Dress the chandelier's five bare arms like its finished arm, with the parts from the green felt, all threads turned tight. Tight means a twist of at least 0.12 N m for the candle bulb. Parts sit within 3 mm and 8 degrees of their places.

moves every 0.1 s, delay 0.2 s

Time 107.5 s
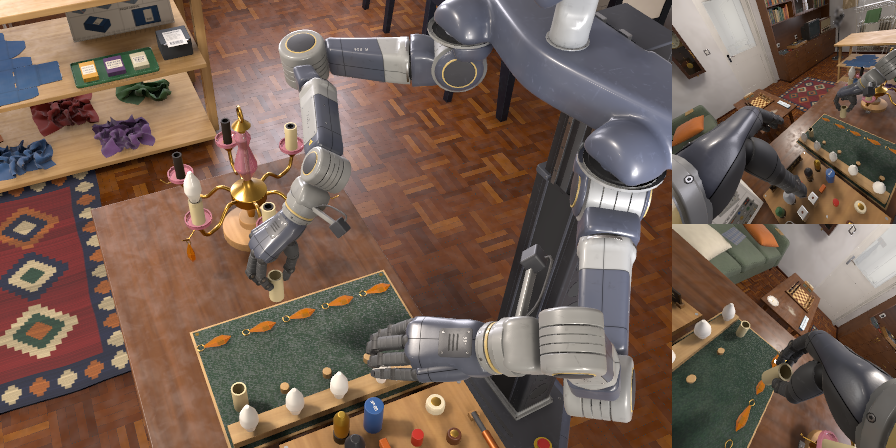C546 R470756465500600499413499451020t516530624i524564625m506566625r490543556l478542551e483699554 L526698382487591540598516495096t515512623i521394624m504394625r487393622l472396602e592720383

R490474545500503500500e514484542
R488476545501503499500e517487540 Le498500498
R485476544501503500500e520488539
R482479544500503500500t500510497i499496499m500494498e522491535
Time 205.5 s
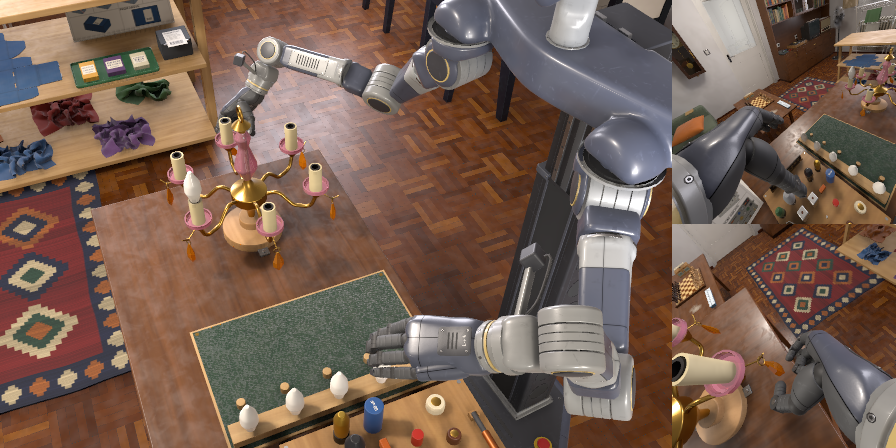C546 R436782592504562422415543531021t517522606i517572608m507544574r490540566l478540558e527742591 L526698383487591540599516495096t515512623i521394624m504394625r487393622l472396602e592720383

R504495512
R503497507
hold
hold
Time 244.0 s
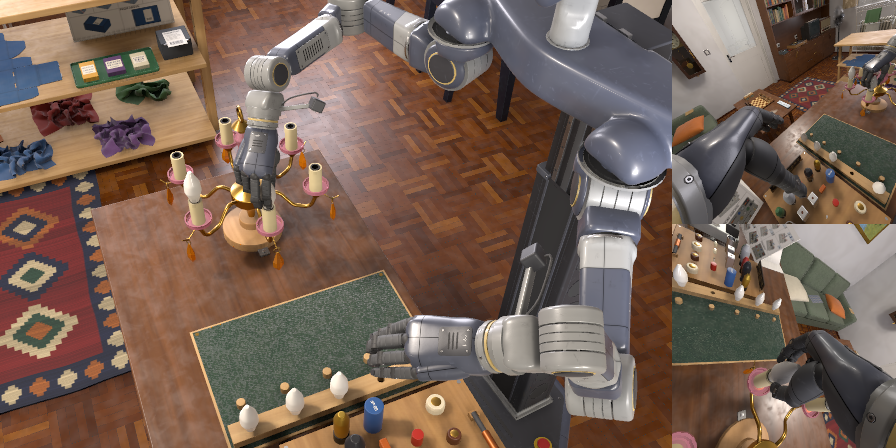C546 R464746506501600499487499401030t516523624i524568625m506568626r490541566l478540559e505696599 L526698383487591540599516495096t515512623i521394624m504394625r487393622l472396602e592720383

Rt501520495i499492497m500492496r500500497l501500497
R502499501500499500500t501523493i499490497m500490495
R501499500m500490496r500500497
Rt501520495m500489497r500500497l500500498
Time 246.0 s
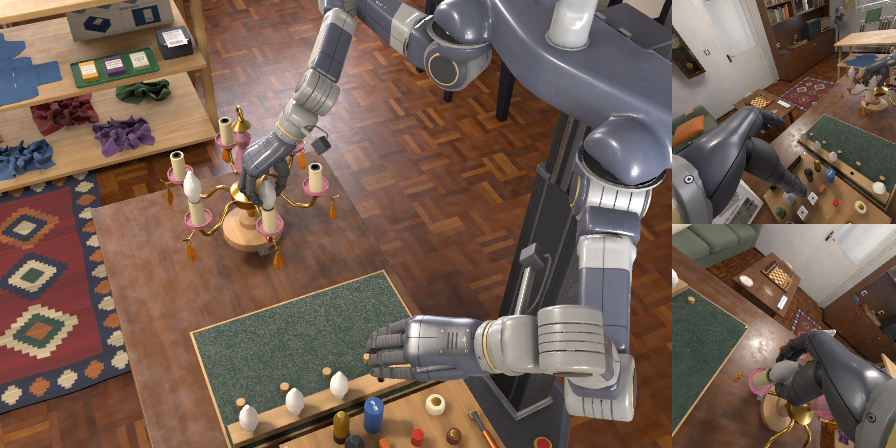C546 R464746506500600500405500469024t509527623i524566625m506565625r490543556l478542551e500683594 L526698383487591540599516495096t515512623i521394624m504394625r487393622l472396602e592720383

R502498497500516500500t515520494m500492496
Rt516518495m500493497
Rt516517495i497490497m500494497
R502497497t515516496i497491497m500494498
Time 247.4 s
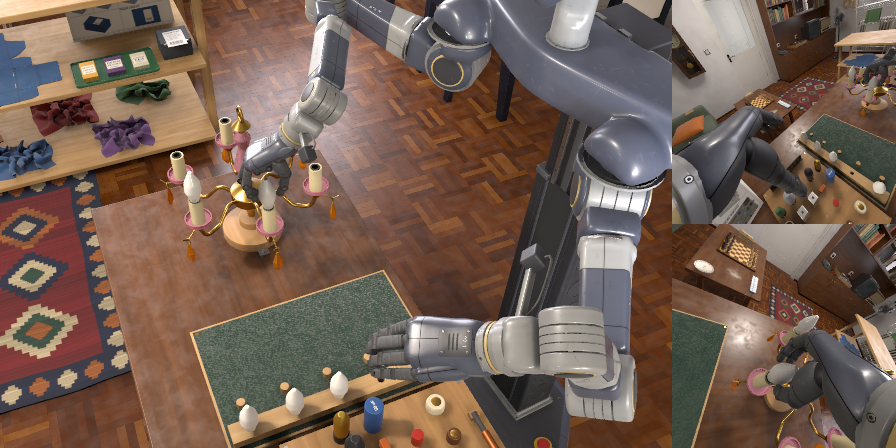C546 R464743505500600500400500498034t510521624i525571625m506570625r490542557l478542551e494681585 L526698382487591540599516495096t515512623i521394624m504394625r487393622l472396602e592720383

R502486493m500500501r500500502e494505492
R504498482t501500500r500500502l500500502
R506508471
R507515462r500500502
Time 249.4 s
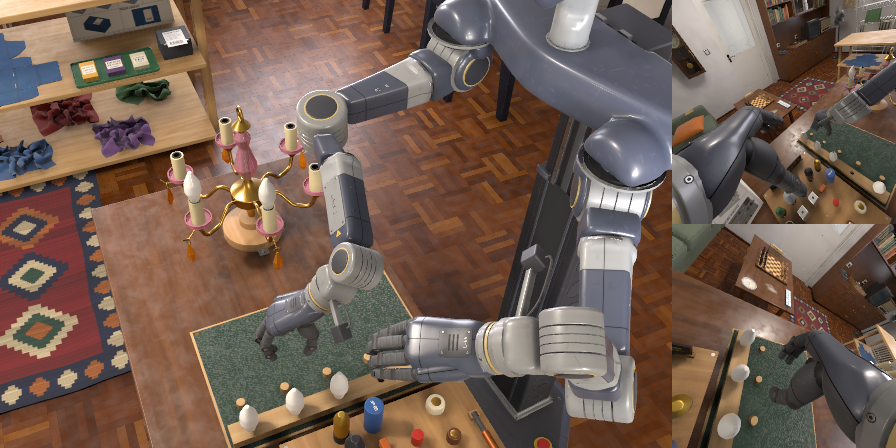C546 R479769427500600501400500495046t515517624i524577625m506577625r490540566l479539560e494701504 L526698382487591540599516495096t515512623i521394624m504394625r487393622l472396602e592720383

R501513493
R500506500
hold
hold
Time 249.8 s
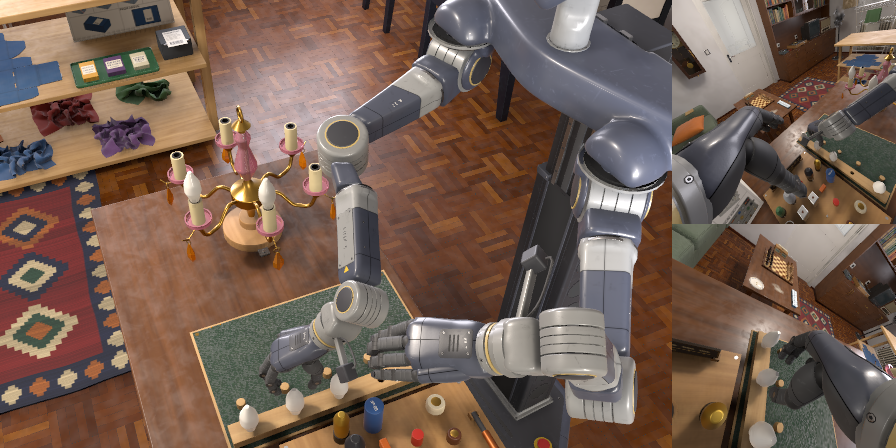C546 R480778418500600501400500495046t515517624i524577625m506577625r490540566l479539560e502706496 L526698382487591540599516495096t515512623i521394624m504394625r487393622l472396602e592720383

hold
hold
hold
hold
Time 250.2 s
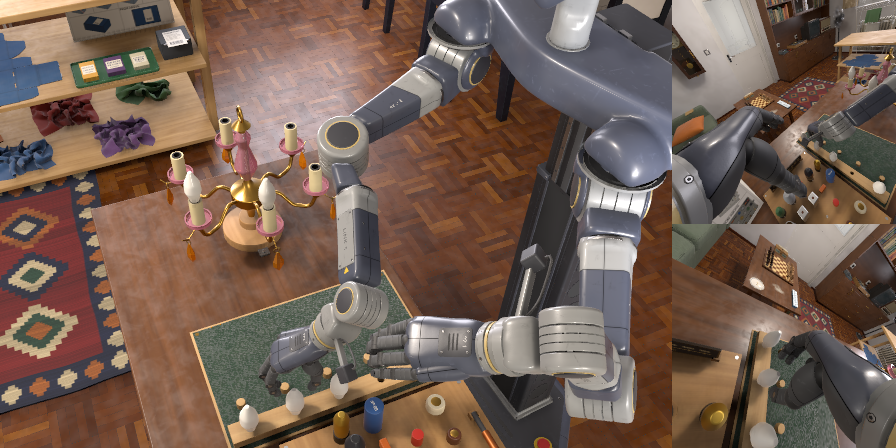C546 R480779418500600500400500495046t515517624i524577625m506577625r490540566l479539560e502707496 L526698382487591540599516495096t515512623i521394624m504394625r487393622l472396602e592720383

R500500502
hold
hold
hold
R501506502
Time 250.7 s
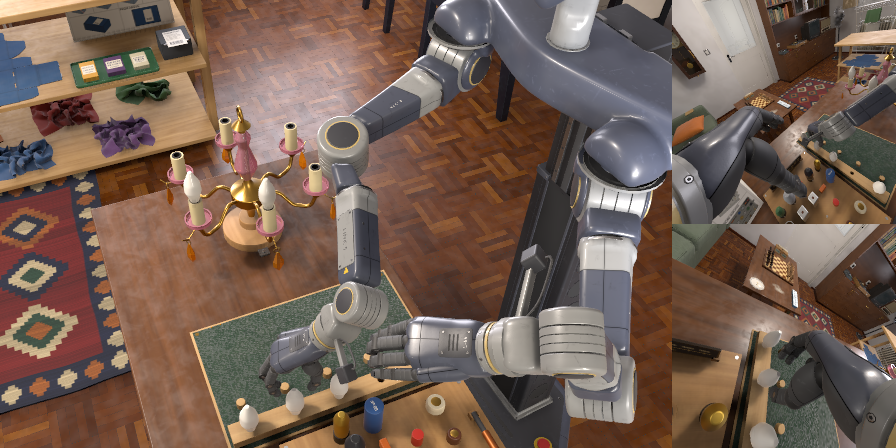C546 R480779418500600500400500495046t515517624i524577625m506577625r490540566l479539560e502707496 L526698382487591540599516495096t515512623i521394624m504394625r487393622l472396602e592720383

R501514502
R501521502
R501526501t500504500i500496500m500495500
R501523501t500512500i500488500m500488500
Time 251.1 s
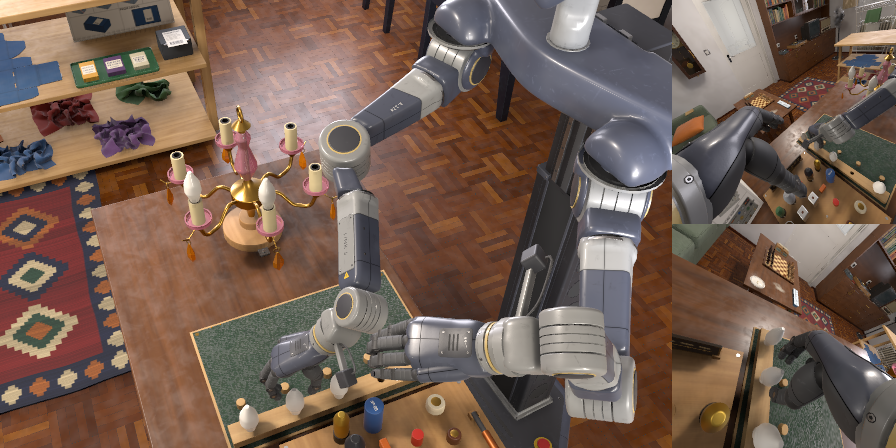C546 R480784418500600500400500495046t515517624i524577625m506577625r490540566l479539560e503709495 L526698382487591540599516495096t515512623i521394624m504394625r487393622l472396602e592720383

R501516502t500506500i500494500m500495500e507506496
R500508502t501506499m500498499r500500499l500500499
Rt501510498i499497499m500496498r500500497l500500498
Rt501514497i499494499m500493498l501500497
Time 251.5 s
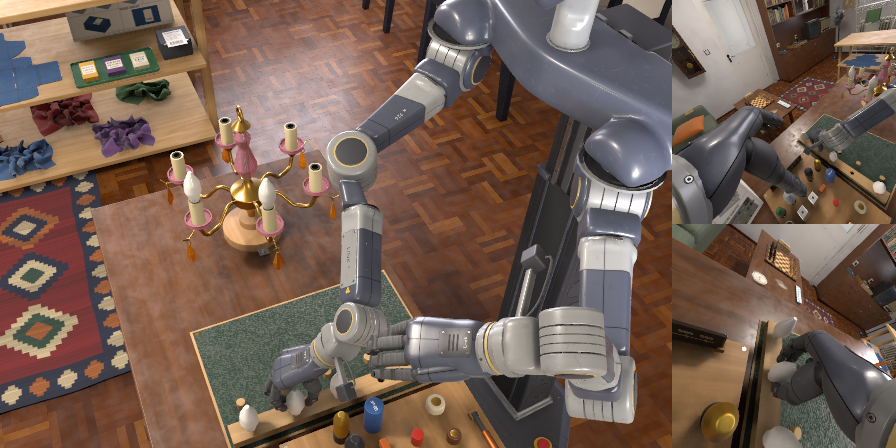C546 R480793418500600501400500495031t515524625i524569625m506570626r490540566l479539560e506714494 L526698382487591540599516495096t515512623i521394624m504394625r487393622l472396602e592720383

R501499501i499493498m500492498r500500497
Rt501513497i499493499m500492498r500500497l501501497
Rt501511497i499494499m500493498r500500497
R500498502t500509498i500496499m500495499r500500497l500500498
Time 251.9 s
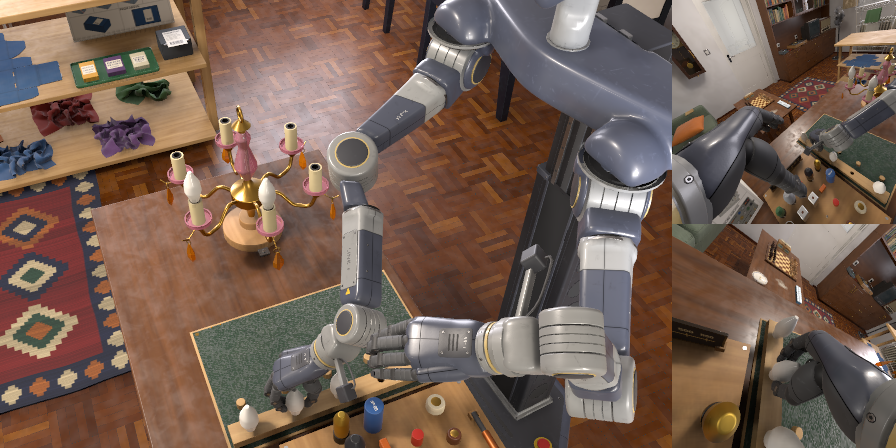C546 R480793418500600500400500495028t515526624i524568625m506569625r490540563l479539557e506714494 L526698382487591540599516495096t515512623i521394624m504394625r487393622l472396602e592720383

R500493502r500501497l500500498
R500486502l500500498
R498479503r500501498l500501498
R493475507499499500500
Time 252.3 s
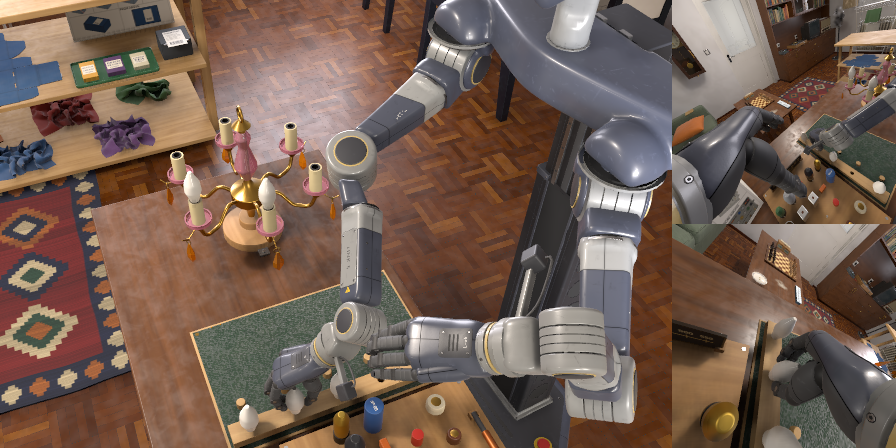C546 R480791418500600500400500495028t515526624i524568625m506569625r490540559l479540554e506713494 L526698382487591540599516495096t515512623i521394624m504394625r487393622l472396602e592720383

R482472515499497500500m500494498r500501498l500501499
R471472523500495500500e474482529
R465474527500492500500e474482533
R462476529500491500500r499501499l500501499e477487536
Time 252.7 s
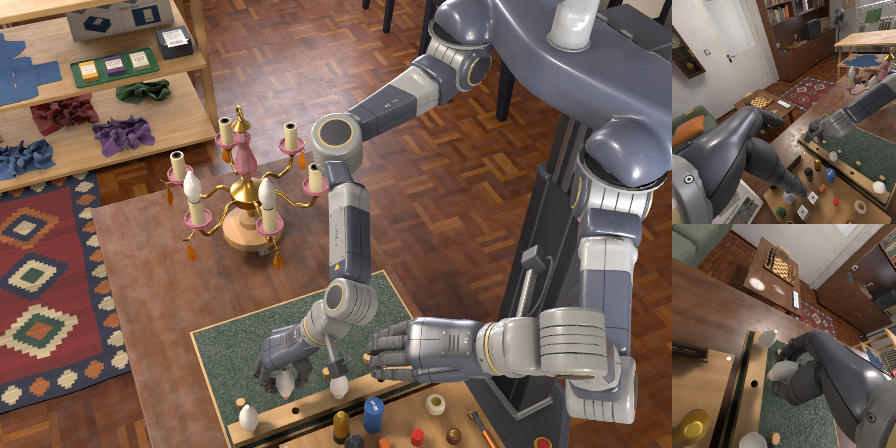C546 R474780422500600500400500492028t515526624i524568625m506569625r490541557l478541552e499708500 L527698382487591540598516495096t515512623i521394624m504394625r487393622l472396602e592720383

R461478530500490500500e480489537
R461480530500490500500e483488537
R461481530500490500500
R460481530500489500500
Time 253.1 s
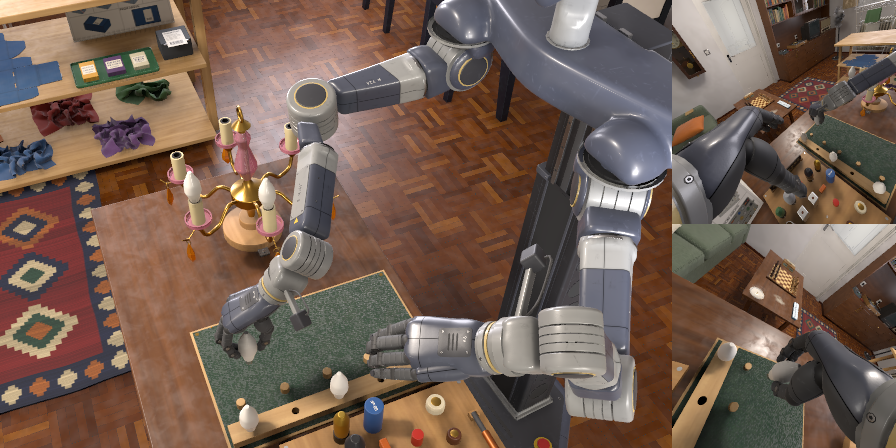C546 R457770434499600500403499477028t515526624i524568625m506569625r490542556l478542551e488701516 L526698382487591540599516495096t515512623i521394624m504394625r487393622l472396602e592720383

R460482531500488499500
R460482532500489500500e495494530
R461482532500489500500t501511497i499495499m500493498r500501500e497494526
R463483534500488500500t501513497i499494499e498497525
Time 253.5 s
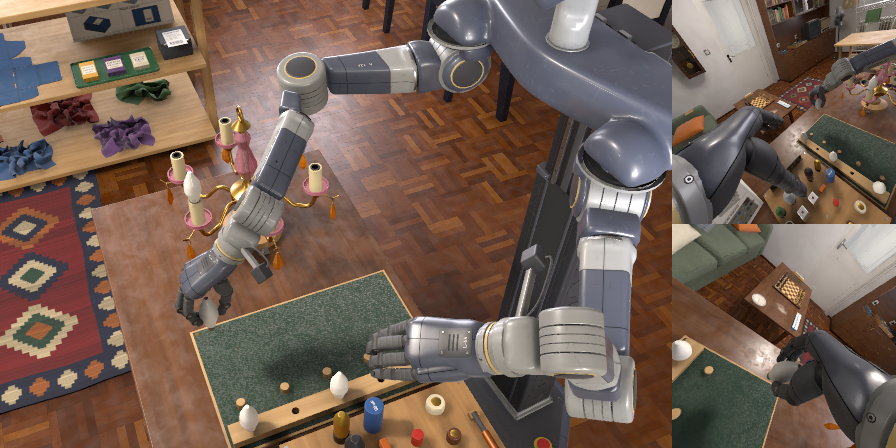C546 R438762447500600500408500461028t515526624i524568625m506569625r490542556l478542551e483698532 L526698382487591540599516495096t515512623i521394624m504394625r487393622l472396602e592720383

R465483537500488500500t501514497e500501526
R467483539500488500500e501501524
R471484541500487500500m499492498e502501523
R475483544500487501500
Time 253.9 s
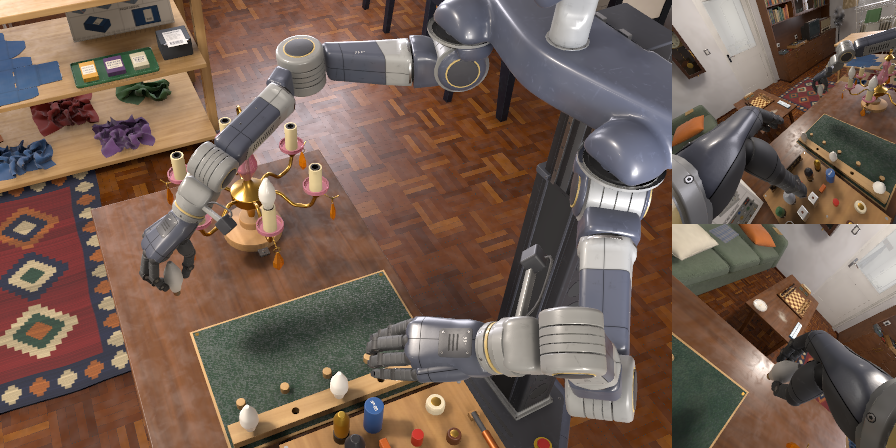C546 R422754462500600500416500445027t515526624i524568625m507569625r490543556l478542551e482696545 L526698382487591540599516495096t515512623i521394624m504394625r487393622l472396602e592720383

R480484547500487501500
R484486549500487500500
R489487550500487500500e505503521
R495487551500487500500t501512497m500493498e506499523
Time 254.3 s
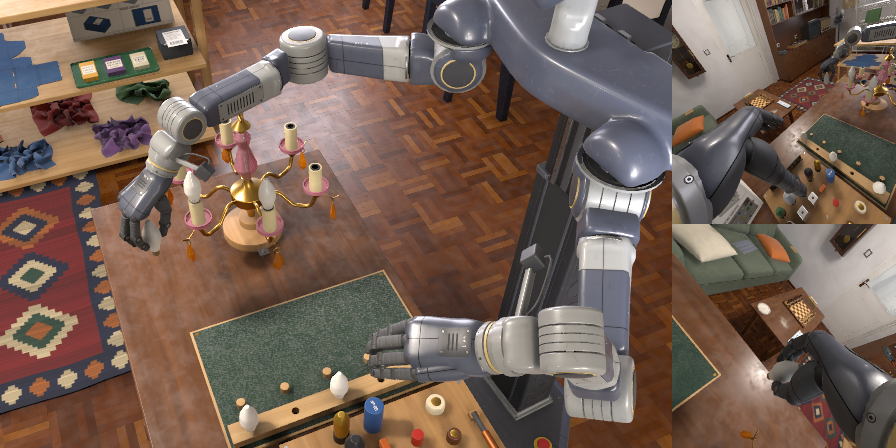C546 R410748482500600500429500430027t515526624i524568625m506568625r490543556l478542551e483697556 L526698382487591540599516495096t515512623i521394624m504394625r487393622l472396602e592720383

R501489552500488500500t501510498i499495499m500494498
R505490553500488500500i499496499
R510491552500487500500
R513492551500488500500t500512497i499495499
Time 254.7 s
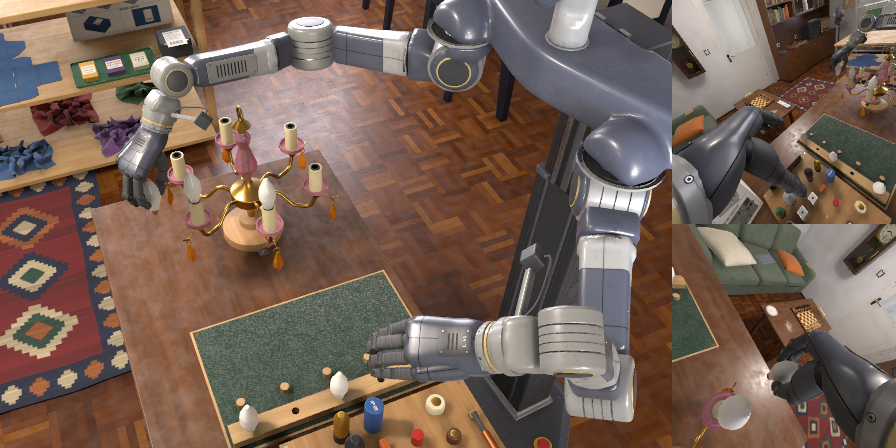C546 R408743505500600499443499418028t515526624i524568625m506568625r490543556l478542551e486698568 L526698383487591540599516495096t515512623i521394624m504394625r487393622l472396602e592720383

R517494550501488500500t500513497i499494499m500493498e512498525
R520495549501488499500t500514497
R522495549500489499500
R522495549500489499500
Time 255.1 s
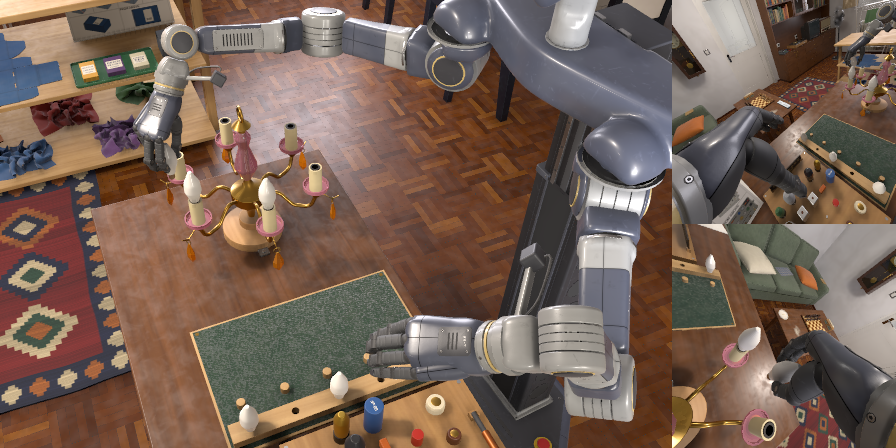C546 R414739528499600500460499408027t515526624i523568625m506568625r490543556l478542551e492699581 L526698383487591540599516495096t515512623i521394624m504394625r487393622l472396602e592720383

R522496549501489500500
R522497548501489500500
R522498548500490499500e512495515
R521498548500491499500
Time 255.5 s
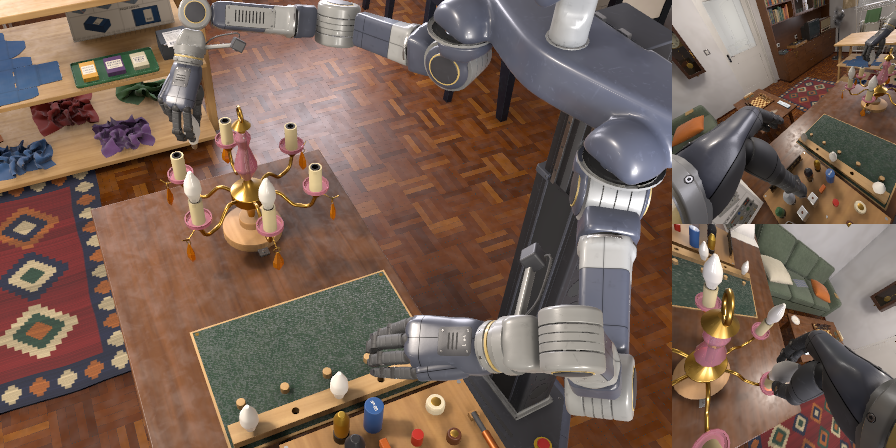C546 R423738550499600500476499403027t514526624i523568625m506568625r490543556l478542551e499700592 L526698383487591540599516495096t515512623i521394624m504394625r487393622l472396602e592720383

R519500545501492499500
R517503539501493499500
R513505526500496500500
R508506514t501509498i500496499m500495498
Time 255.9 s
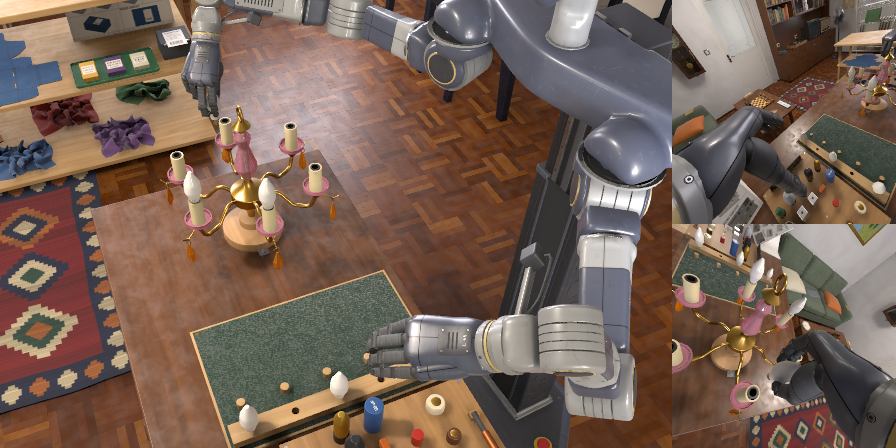C546 R432738570500600500490500401027t514526624i523568625m506568625r490543556l478542551e505699598 L526698383487591540599516495096t515512623i521394624m504394625r487393622l472396602e592720383

R504503506
R502500501
Rt500509498
R501499499501499500500
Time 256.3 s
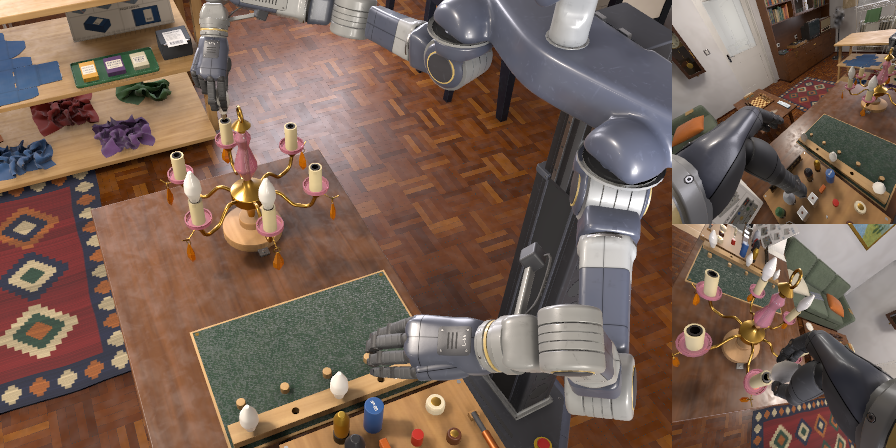C546 R434740576499600499492499400028t515526624i524568625m506569625r490543556l478542551e508701600 L526698383487591540599516495096t515512623i521394624m504394625r487393622l472396602e592720383

hold
R501499500500500500500
hold
R502501499501500499500
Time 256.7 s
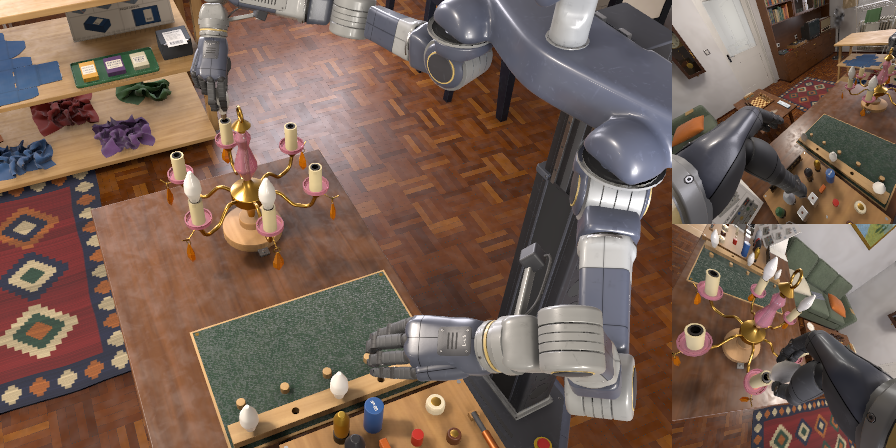C546 R434740576500600500493500400028t514525624i524568625m506569625r490543556l478542551e507700600 L526698383487591540599516495096t515512623i521394624m504394625r487393622l472396602e592720383

R503503499502500499500
R502504499
R501504500
R501504500
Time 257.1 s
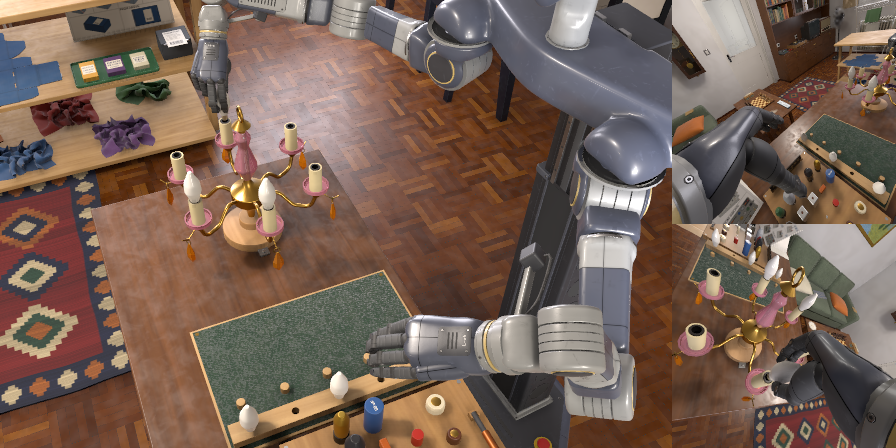C546 R434741576501600502493502400028t514525624i524568625m506569625r490543556l478542551e507700600 L526698383487591540599516495096t515512623i521394624m504394625r487393622l472396602e592720383

R502504500
R502504500
R501503500
hold
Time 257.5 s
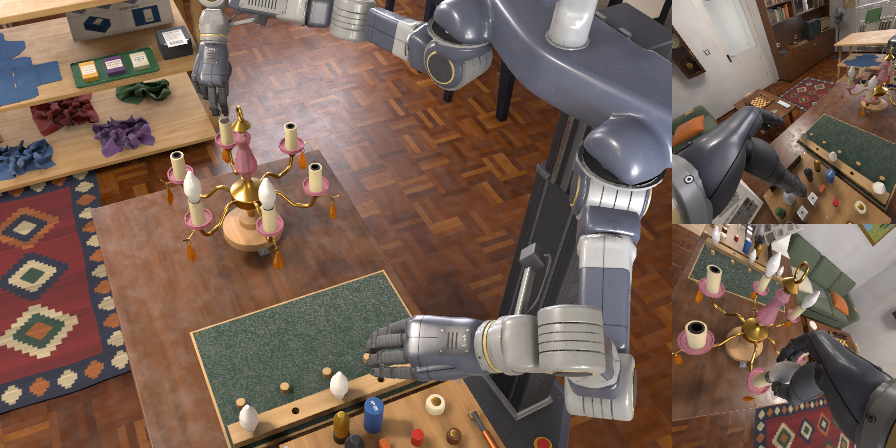C546 R434743576501600502493502400028t514525624i524568625m506569625r490543556l478542551e507702600 L526698383487591540599516495096t515512623i521394624m504394625r487393622l472396602e592720383

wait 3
R501500499
R502500499
hold
Rt501511497
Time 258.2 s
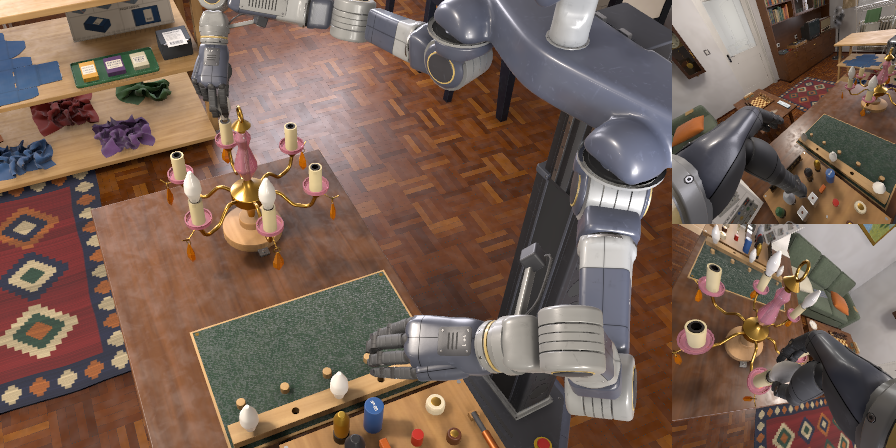C546 R434744576501600502492502400028t514525624i524568625m506568625r490543556l478542551e507702600 L526698383487591540599516495096t515512623i521394624m504394625r487393622l472396602e592720383

hold
Rt501512497i499495499
R501500499500504500500t502519495i499492498m500491498
R501500499500512500500t502523493i498490497m500489497e510502508
R501500499501526501500t503524493i498489497
R501501500501542501500t502521494i499492498m500491497e537511523
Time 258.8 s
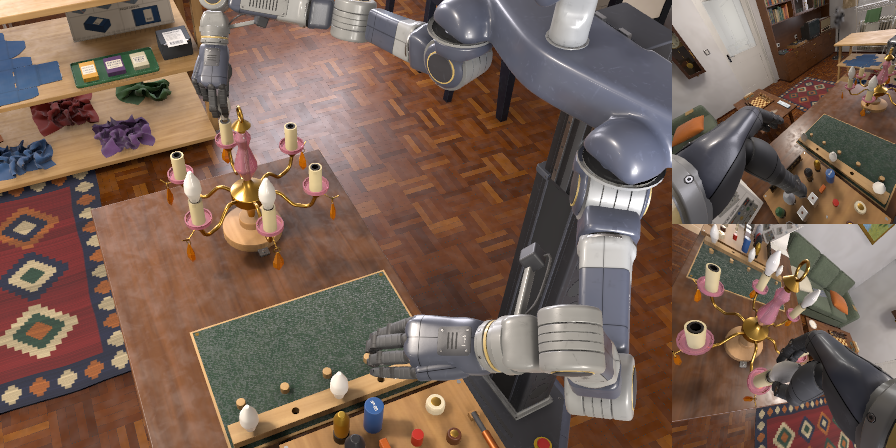C546 R434744576501600502490502401027t514526624i524567625m506568625r490543556l478542551e508703600 L526698383487591540599516495096t515512623i521394624m504394625r487393622l472396602e592720383

R501500500500549502500t502518495i499493498m500493498
R501500500500547502500
R501500500500545501500t503520494i499492498m500491497e524496512
R501500500500544501500t503523493i498490497m500489496
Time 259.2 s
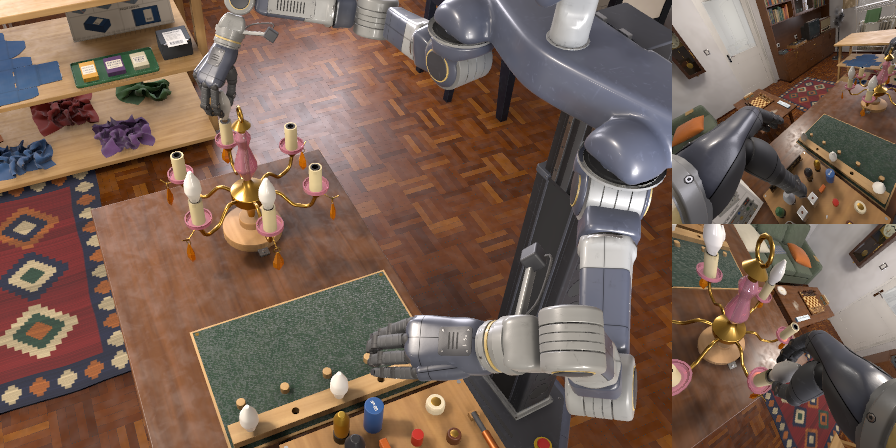C546 R434744576501600502438502421026t514526624i524567625m506568625r490543556l478542551e522706609 L526698383487591540599516495096t515512623i521394624m504394625r487393622l472396602e592720383

R501500500500542501500t503524493
R501500500499542501500
R501500500500543501500t503523493
R501500500500544501500
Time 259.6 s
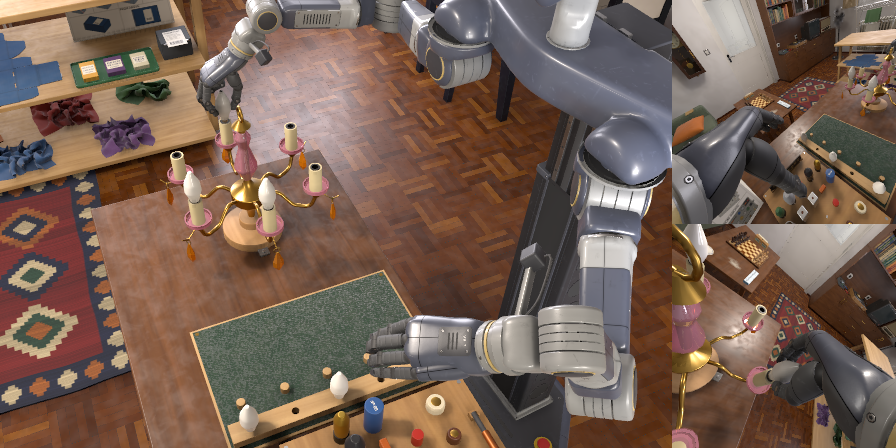C546 R434744576501600502403501477026t514526624i524567625m506568625r490543556l478542551e530703614 L526698383487591540599516495096t515512623i521394624m504394625r487393622l472396602e592720383

R501500500500548501500
R501500501500552501500
R501500501500554501500e456495473
R501500501501555501500
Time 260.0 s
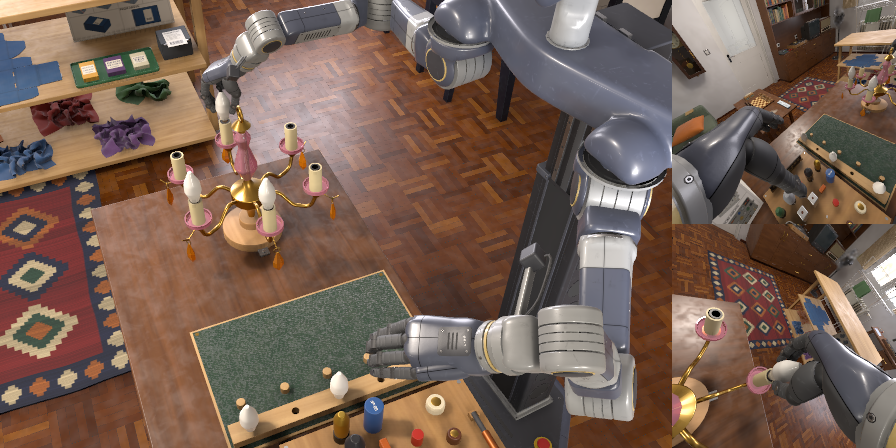C546 R434744575501600502410500544026t514527624i524568625m506568625r490543556l478542551e522701610 L526698383487591540599516495096t515512623i521394624m504394625r487393622l472396602e592720383

R501500501501555501500e458497464
R502500501500552501500t502517495i499491498m500491497e463486465
R502500501501539500500t501506499i500497499m500497499e475478474
R502499501501523500500t500499500i500501500m500501500e486480484
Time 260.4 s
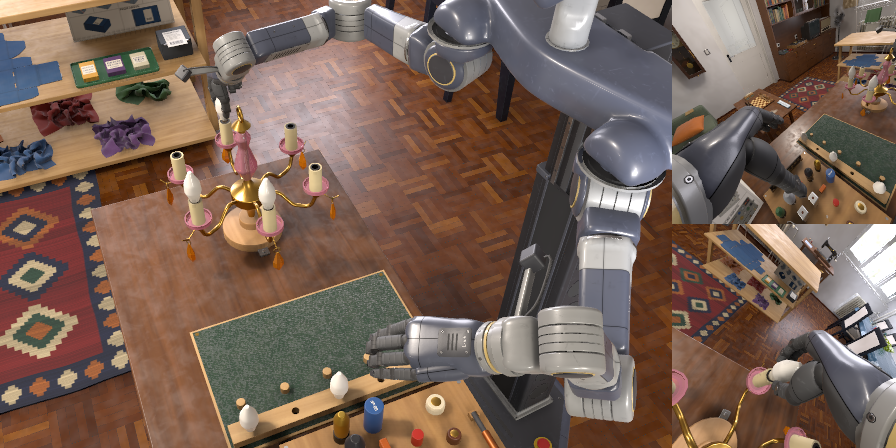C546 R434744575500600501472499596026t514527624i524568625m506568625r490543556l478542551e504700597 L526698382487591540599516495096t515512623i521394624m504394625r487393622l472396602e592720383

R502499501500503500500t500498500i499502500m500502500e496481496 Le500500500
R502499501500485500500t500497500i499503500m500503500e507478508
R502499501500467500500t500497500i500504500m500504500
R502499500499453499500i500502500e528490529
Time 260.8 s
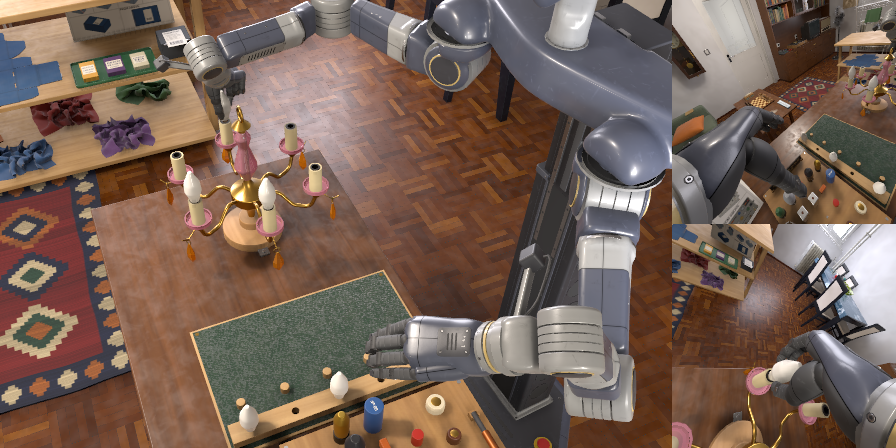C546 R434745576501600502508498600030t515525624i524569625m506570626r490543556l478542551e497690590 L526698383487591540599516495096t515512623i521394624m504394625r487393622l472396602e592720383

R501500500499447499500t500498500r500499501l500499501
R501500500499446499500r500499502
R501500499499446499500i500501500r500498506l501498505
R501499499499447500500r500499504l501499503e541507524
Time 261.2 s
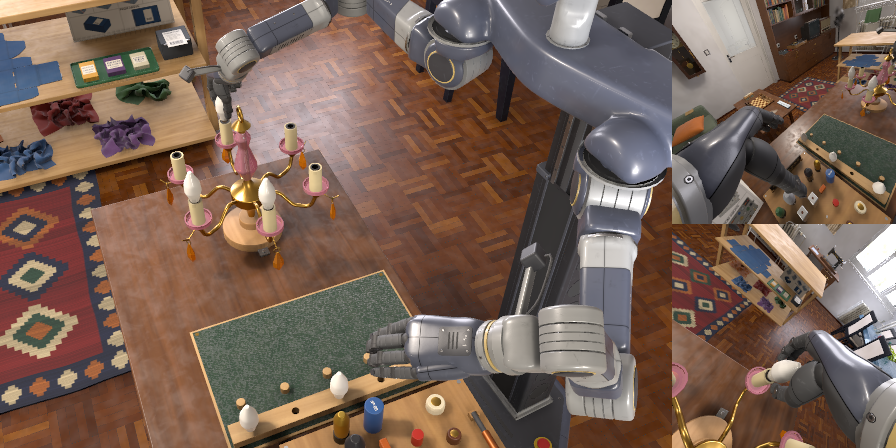C546 R434744576501600502447499585036t515522624i523572625m506573626r490543556l478542551e509685602 L526697383487591540598516495096t515512623i521394624m504394625r487393622l472396602e592720383

R500498500499451500500l501498504
R500498501500457500500r500498503l501499504
R500499500499460500500r500498503
R500499500499461500500r500499503l500501503
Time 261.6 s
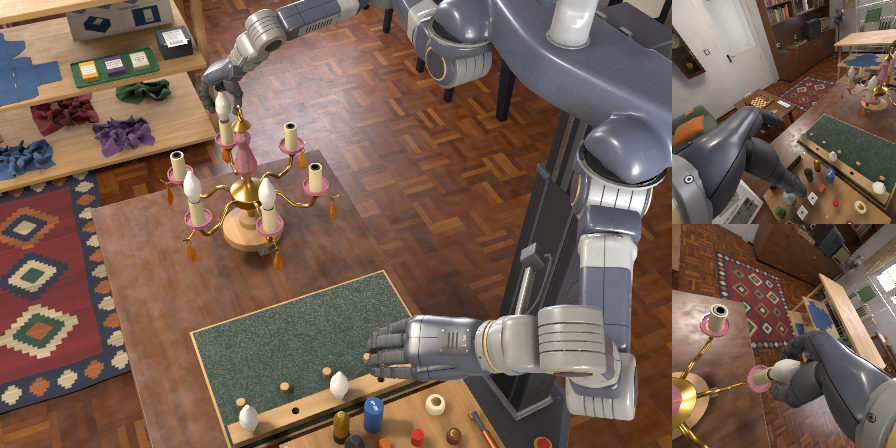C546 R435745576502600502402501521037t515521624i523573625m506574626r490541561l478539555e526688613 L526698383487591540599516495096t515512623i521394624m504394625r487393622l472396602e592720383

R500499501499461500500l500500501e502519500
R501499501499460500500r500501501l500500501
R500498500499459500500r500501501e482526490
R501499500500457499500t500504500i500497500m500495500r500501501
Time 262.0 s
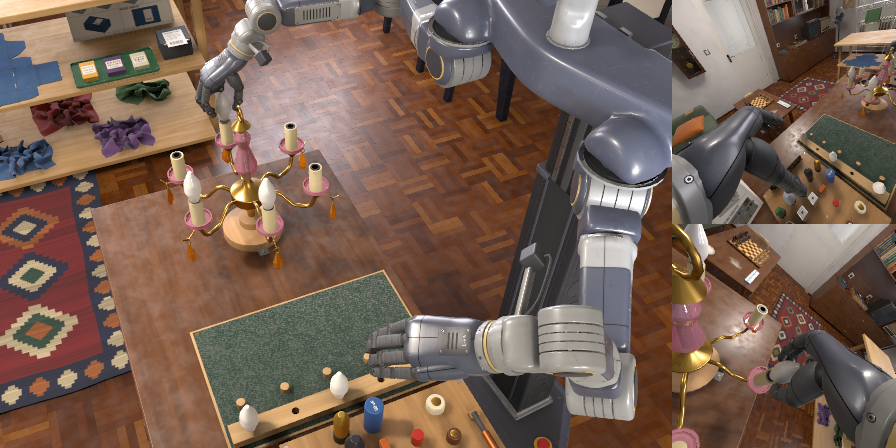C546 R434745576501600502408502462037t515521624i523573625m506574626r490539565l479539559e530695614 L526698383487591540599516495096t515512623i521394624m504394625r487393622l472396602e592720383

R501500500500452499500t500505500i500496500
R501499500500450499500i500496500m500494500
R501499499500461500500t500501500i500496500m500495499
R501499499500476500500t500499500i500496500m500499499
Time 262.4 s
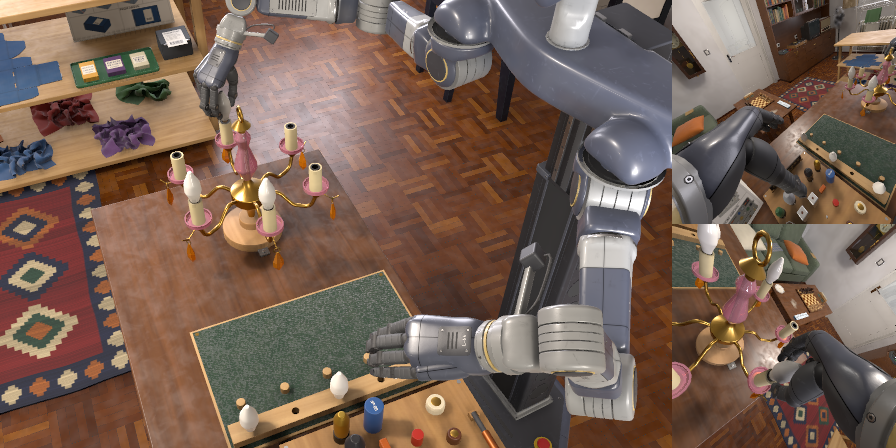C546 R434744576501600502452502412031t515524624i523571625m506570626r490540566l479539560e519703608 L526698383487591540599516495096t515512623i521394624m504394625r487393622l472396602e592720383

R502499500500496500500t500501500i500501501m500499500e495495497
R502499501501514500500t500511498i500498499m500496499r500500499l500500499
R502499501501533501500t501519495i499494498m500491497r500500497l501500497
R502499500501547501500t502521494i499491497m499489496e540506524
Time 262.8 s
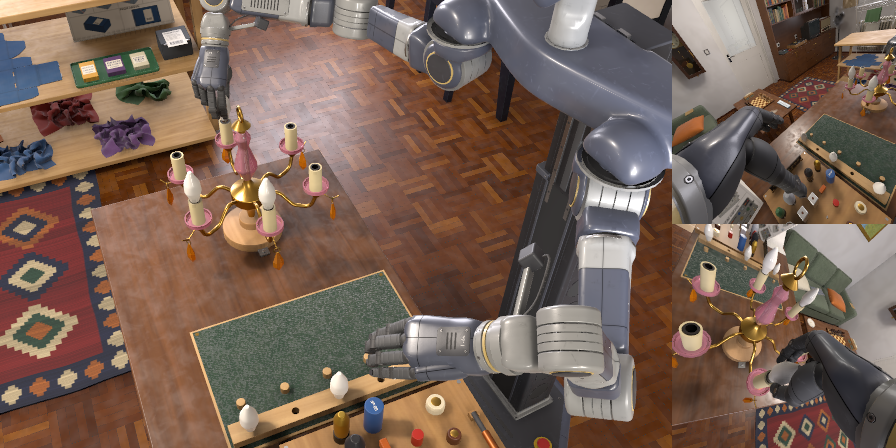C546 R434745575501600501487501401030t515522625i524567625m506567625r490540566l479539560e510701602 L526698383487591540599516495096t515512623i521394624m504394625r487393622l472396602e592720383

R502499500500549501500t503521494m499488496r500500497l501501497
R501498499500547502500t503521494i499491498m499487495r500500497l501501497
R501498499500544502500e521486511
R502498499500542501500m500488495r500500497l500500498
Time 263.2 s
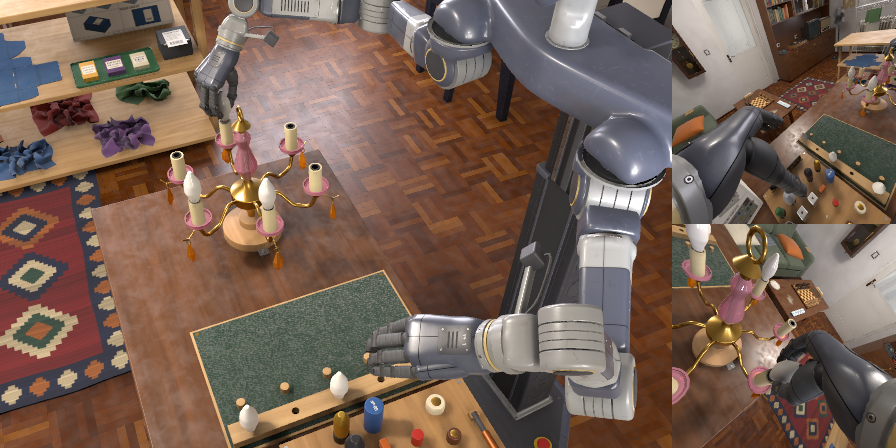C546 R434745576501600502432502427025t514527624i524567625m506567625r490540563l479539557e524703611 L526698383487591540599516495096t515512623i521394624m504394625r487393622l472396602e592720383

R502498500501541501500l500500498e501485502
R501498500501541501500i499491497r500501497l500500498
R501498499501541501500
R502498499501543501500l500501498
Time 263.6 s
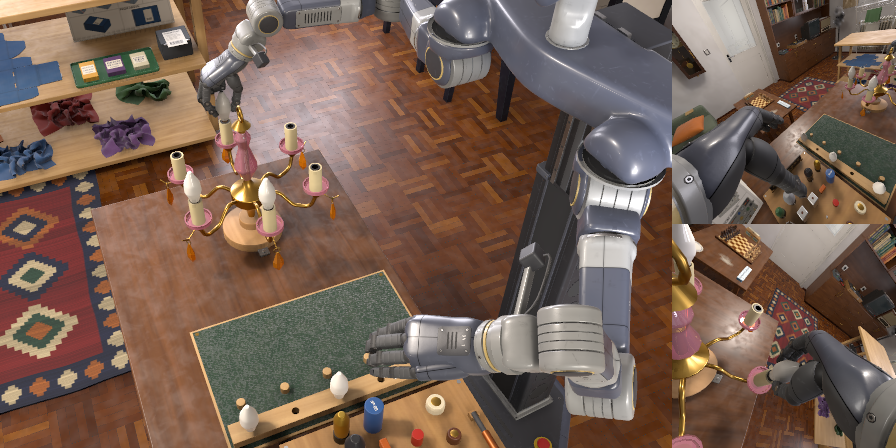C546 R434745576501600502401501483025t515527624i524567625m506567625r490540559l479540554e530697615 L526698383487591540599516495096t515512623i521394624m504394625r487393622l472396602e592720383

R502498500501549501500e465490483
R501498500501553501500r500501499
R501498500502554501500e454496470
R501498500502554501500
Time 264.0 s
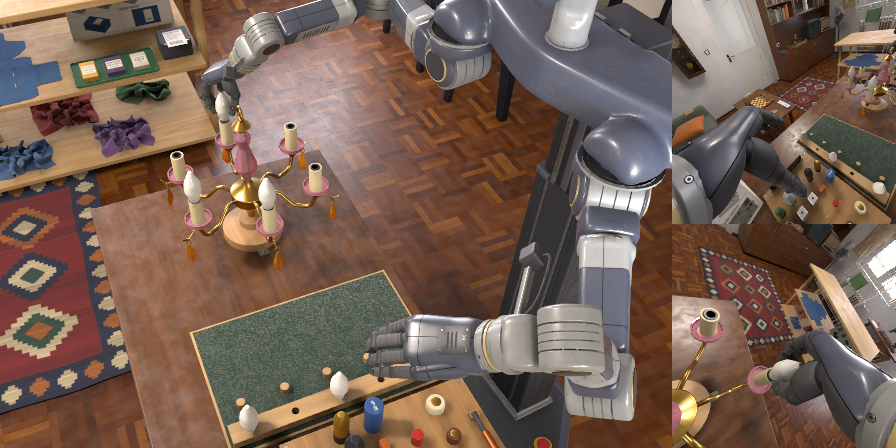C546 R434745576501600501413501549025t515527624i524567625m506567625r490541557l478541551e521693610 L526698383487591540599516495096t515512623i521394624m504394625r487393622l472396602e592720383

R501498500502555501500r499501499l500501500e458503462
R501498500501549501500t502512497i499494499m500492497e465496464 Le499499501
R502498500501535500500t500502500i500499500m500499500r500499500l500499500e476488473 Le498500501
R502497500501518500500t500499500i500501500m500501500r501499501l500499500e486483483
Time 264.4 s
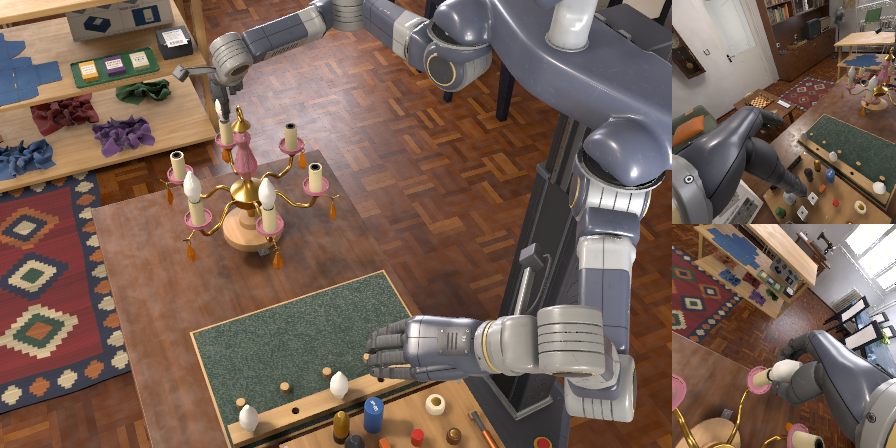C546 R434745576501600501478499597025t515527624i524567625m506567625r490542556l478541551e503693597 L526698383487591540599516495096t515512623i521394624m504394625r487393622l472396602e592720383

R502498501501499500500t500498500i500502500m500502500e498485497
R502498501501480500500t500497500i500503500m500503500e509488510
R502498501500462499500t500497500i500504500m500503500
R501499501499450499500i500502500
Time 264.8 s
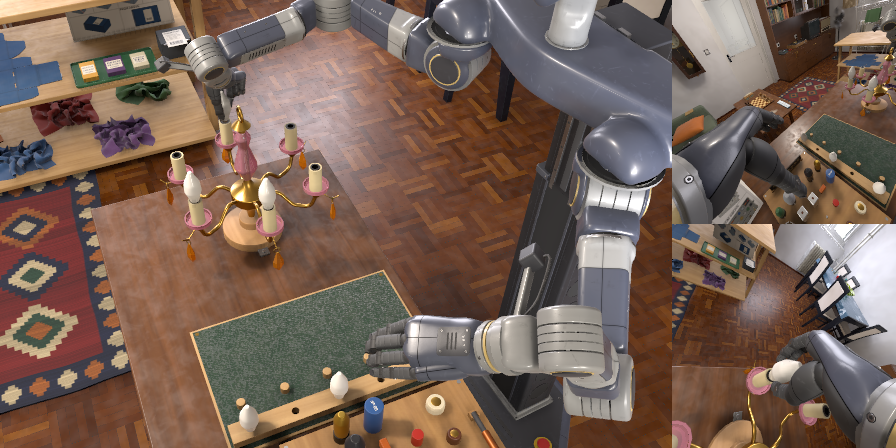C546 R434745576500600502507498600029t515525624i524569625m506569626r491541557l478541551e497687590 L526698383487591540599516494096t515512623i521394624m504394625r487393622l472396602e592720383

R501499500499446499500t500498500m500502500r500499502l501500501
R501499500500446499500t500498500r499499504l501499505
R501500500500446499500i500501500e541503527
R501500500499448500500r500500506l500499503
